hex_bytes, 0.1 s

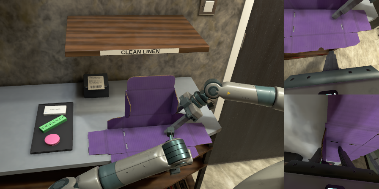R 151 807 881, -66 74 -10, 17 2 -99, 57. L 151 834 678, 6 87 49, 97 -17 18, 0. Base. Camera 827, 4 59 81, 100 -6 0

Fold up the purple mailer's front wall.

8008008008008008008F687281479180E8007FFFFF800800800
